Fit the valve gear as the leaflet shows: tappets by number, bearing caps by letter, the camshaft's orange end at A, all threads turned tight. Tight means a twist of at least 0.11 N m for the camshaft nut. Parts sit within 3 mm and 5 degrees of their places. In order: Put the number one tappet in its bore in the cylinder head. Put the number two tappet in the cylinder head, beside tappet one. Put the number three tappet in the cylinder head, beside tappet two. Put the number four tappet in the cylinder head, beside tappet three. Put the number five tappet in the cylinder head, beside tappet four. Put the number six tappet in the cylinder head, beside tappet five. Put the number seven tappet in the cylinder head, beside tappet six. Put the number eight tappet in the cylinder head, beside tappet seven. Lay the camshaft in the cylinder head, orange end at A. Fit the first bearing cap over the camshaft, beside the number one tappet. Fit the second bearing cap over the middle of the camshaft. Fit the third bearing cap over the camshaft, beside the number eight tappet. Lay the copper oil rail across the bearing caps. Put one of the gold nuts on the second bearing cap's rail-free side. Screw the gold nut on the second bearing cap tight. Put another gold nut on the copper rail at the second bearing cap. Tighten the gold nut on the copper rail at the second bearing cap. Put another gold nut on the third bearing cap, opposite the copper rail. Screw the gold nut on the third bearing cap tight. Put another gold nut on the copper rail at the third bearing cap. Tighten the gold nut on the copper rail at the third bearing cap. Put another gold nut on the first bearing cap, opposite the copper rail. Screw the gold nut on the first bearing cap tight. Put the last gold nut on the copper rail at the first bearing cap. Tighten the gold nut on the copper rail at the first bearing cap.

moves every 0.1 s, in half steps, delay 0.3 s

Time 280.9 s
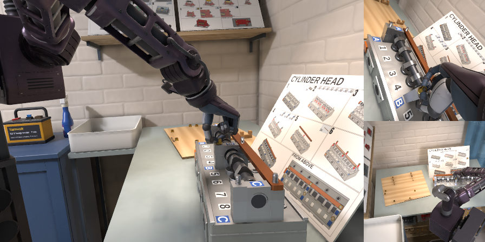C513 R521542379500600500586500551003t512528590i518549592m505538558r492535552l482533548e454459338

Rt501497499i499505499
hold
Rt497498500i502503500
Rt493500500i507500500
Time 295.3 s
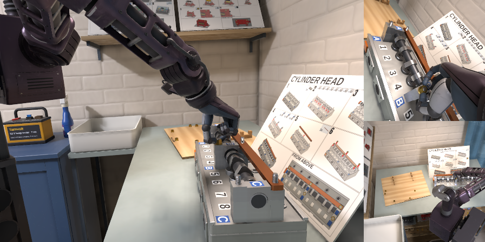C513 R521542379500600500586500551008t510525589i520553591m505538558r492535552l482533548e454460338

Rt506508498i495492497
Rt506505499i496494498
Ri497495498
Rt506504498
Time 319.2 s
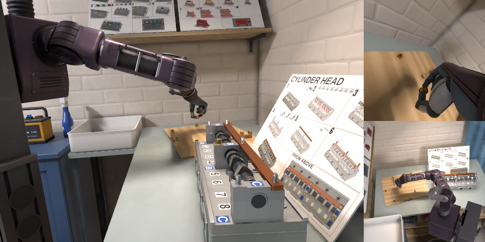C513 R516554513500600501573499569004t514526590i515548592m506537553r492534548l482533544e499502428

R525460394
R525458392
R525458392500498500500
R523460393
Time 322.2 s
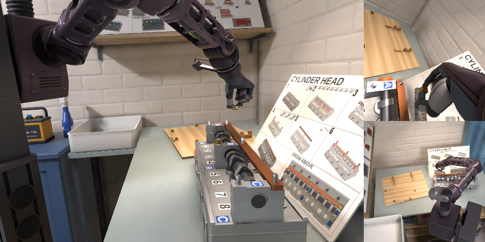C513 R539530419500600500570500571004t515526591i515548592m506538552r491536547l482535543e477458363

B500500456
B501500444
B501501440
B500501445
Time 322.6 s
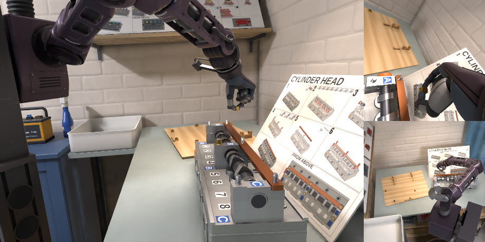C513 R539530414500600500573500569004t515526591i515548592m506538552r491536547l482535543e475458360

B500500456
B501500473
hold
hold
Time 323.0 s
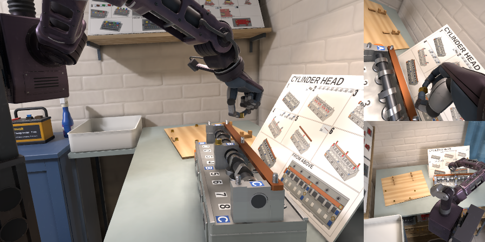C513 R535530387500600500583500555004t515526591i515548592m506538552r491536547l482535543e463458345

hold
hold
hold
R502508499499500498500
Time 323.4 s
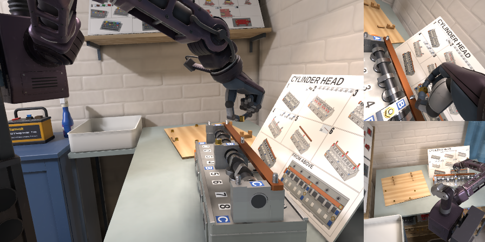C513 R534530380500600500586500551004t515526591i515548592m506538552r491536547l482535543e460459342

R502520496
R500528497500502497500
R500530500
R498524504
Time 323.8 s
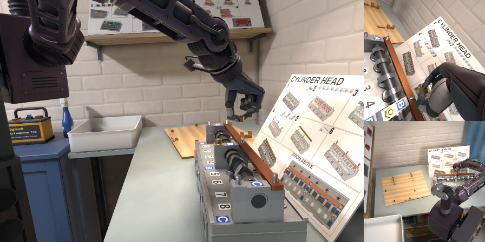C513 R534531380500600500586500551004t515526591i515548592m506538552r491536547l482535543e460459342

R498514504
hold
R500502503
R500500503
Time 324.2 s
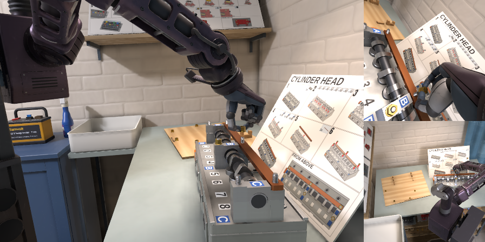C513 R534537379502600500586498551004t515526591i515548592m506538552r491536547l482535543e461460342

hold
hold
hold
Rt500507497
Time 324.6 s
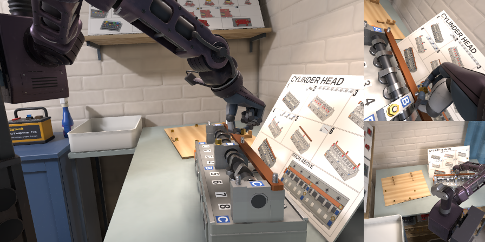C513 R534538379502600500586499551004t515526591i515548592m506538552r491536547l482535543e462460342

R498500504
R498504504503498500500
R498508504
R500510503
R500510503
R498510504
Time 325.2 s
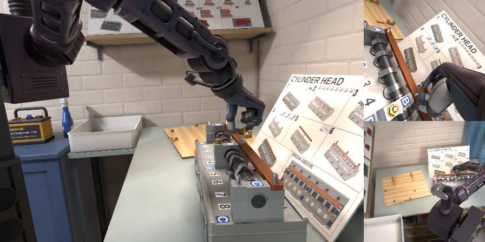C513 R534538379501600501586498551004t515526591i515548592m506538552r491536547l482535543e462461342

R498512504
R497510503
hold
hold
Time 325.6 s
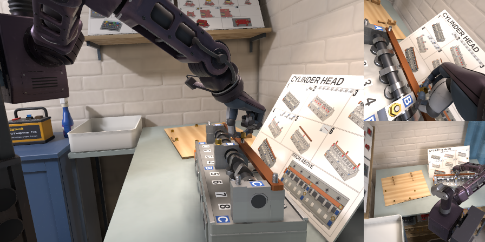C513 R534540379501600502586498551004t515526591i515548592m506538552r491536547l482535543e462462342

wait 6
Rt500504499i501495498
Rt500501500i500499500
Rt500498500i500502500
Rt500495501i499504500
Rt500494500i499507499m500499502r500500501l500500501
R500498503t500497500i499507499m500499506r500498503
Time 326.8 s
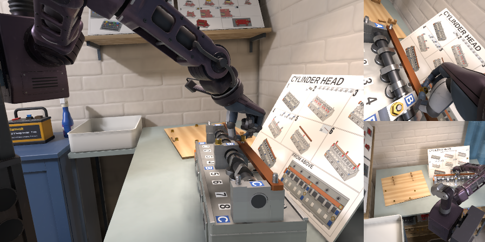C513 R534541379501600502586498551005t514526591i515548592m506538552r491536547l482535543e463462342

Rt500500499i499504499m500498506r501497504l500499504
Ri500501500m500499506r500499505l500499503
R500500503t500501500m500500505l501498503
R498500501497502503500t500501500r500499503l501499503
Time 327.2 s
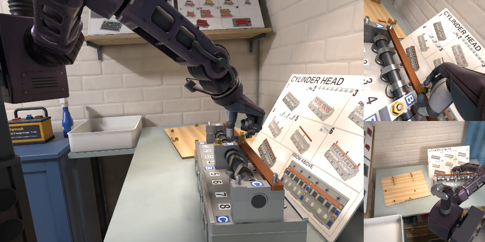C513 R534541379501600502586498551013t514521591i514556591m506537556r491535549l481535544e463462342

Rr500500502
R498500501497500503500r500500502
Rl500500501
Rr500500501l500500501
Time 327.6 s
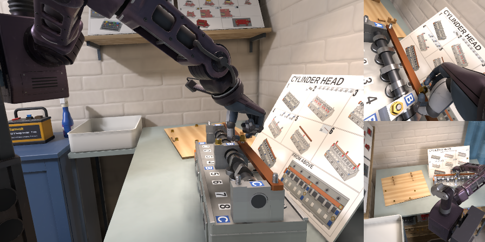C513 R534541379500600501586499551011t514523591i514556591m506536562r491533554l482533548e463462343

hold
R498498504t500504500i500496500
Ri500495500
Rt500504500
Ri500495500
Rt500497500i501495500
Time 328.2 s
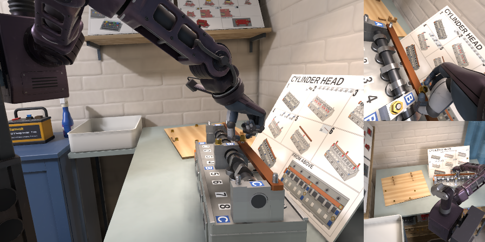C513 R534541379500600500586500551010t514524590i514555591m506537562r492534555l482533550e464462343

Ri501495500
Rt500500499i500499499
Rt501504498i501497497m500500498r500500498l500501498
Rt501505498i501497497m500500497l501500498
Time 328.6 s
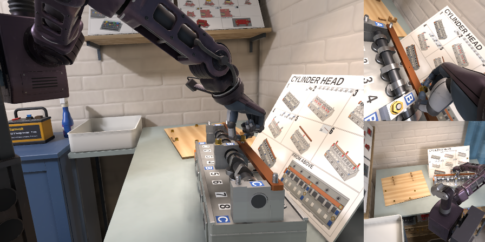C513 R534541379500600500586500551004t514526591i515550592m506537562r492534555l482533550e464462343

Rt501505499i501495498r500500497
Rt500504499m500500497l501501498
Rm500500497r500500498l501500498
Rr500500498
Rm500500497r500500498l500500498
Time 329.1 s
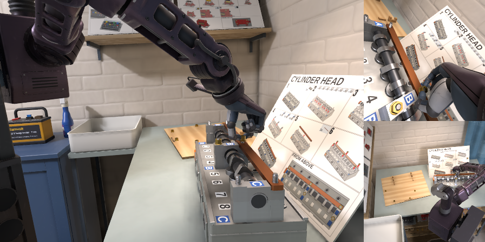C513 R534541379500600500586500551003t515527590i516549591m506537559r492534553l482533548e464462343

Rr500500498
hold
Rm500500498r500501498l500500498
hold
hold
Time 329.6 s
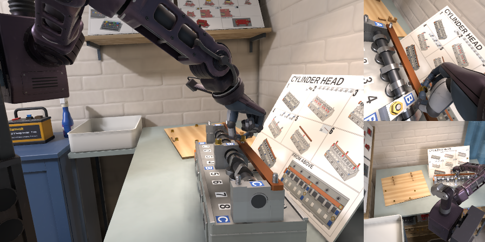C513 R534541379500600500586500551003t514527590i516549592m506537555r492534550l482533545e464462343

Rm500501499r500501498l500501499
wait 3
Rt500503499i500498499m500500501r500500501l500500501
Rt500498500i500504500m500500502r500499502
Rt499497500i501505500l500499502
Rt497498500i504503500m500500502r500499502
Rt493500500i507500500m500500502r500500502l501499502
Rt491501500i508497500
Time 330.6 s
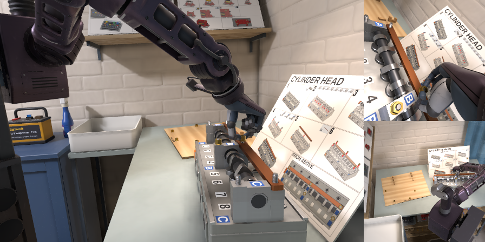C513 R534541379499600500586501551004t514527590i515550592m506538554r492535548l482534543e464462343

Rt493502500i505496500m500500502
Rt498504499i501495499r500500501l500500501
Rt503507499i497493498
Rt506508498i496492497r500500501
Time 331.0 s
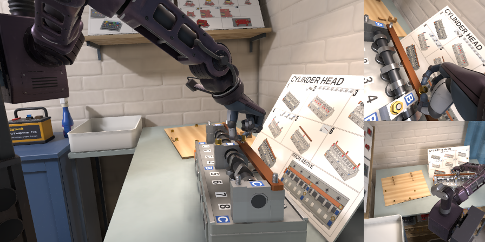C513 R534541379500600500586500551007t508526590i522552592m506538556r492534550l482533545e464462343

Rt506506499i496494498
Rm500500501
Rt506505498l500500501
Rt506505498i496495497r500500501
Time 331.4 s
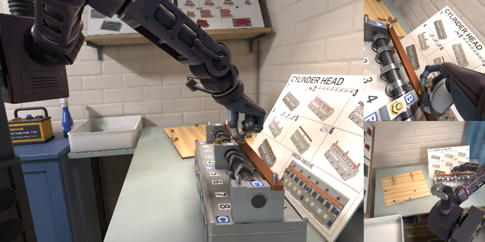C513 R534541379500600500586500551000t506529590i523546591m506538557r492534551l482533546e463462343

Rt507505497
Rt507505497i496495497
Rt507506497
Ri497494497
